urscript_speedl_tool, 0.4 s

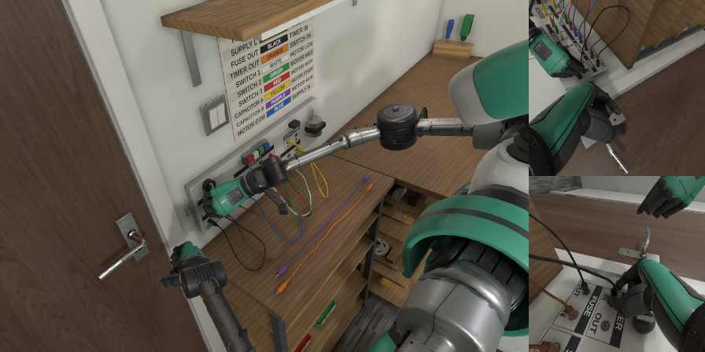R -213 659 694, -69 55 48, -59 -3 -81, 0, tips 17 35 124, 17 54 126, 6 45 63, -10 43 56, -22 42 51. L -273 645 467, -84 52 15, -35 -32 -88, 8, tips 15 -30 125, 16 -63 126, 6 -43 74, -10 -40 66, -22 -39 60. Base. Camera 831, -6 63 78, 100 9 0

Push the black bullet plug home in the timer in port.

speedl(in_tool([0.012, 0.007, -0.016, 0.00, 0.00, 0.00]), a=5) # right
rq_move(255) # right
set_thumb([0.000, 0.000, 0.000]) # right
set_index([0.000, 0.000, 0.000]) # right
set_middle([0.000, 0.000, 0.000]) # right
set_ring([0.000, 0.000, 0.000]) # right
set_little([0.000, 0.000, 0.000]) # right
speedl(in_tool([0.000, 0.000, 0.000, 0.00, 0.00, 0.00]), a=5) # left
rq_move(236) # left
set_thumb([0.000, 0.000, 0.000]) # left
set_index([0.000, 0.000, 0.000]) # left
set_middle([0.000, 0.000, 0.000]) # left
set_ring([0.000, 0.000, 0.000]) # left
set_little([0.000, 0.000, 0.000]) # left
set_base([0.000, 0.000, 0.000])
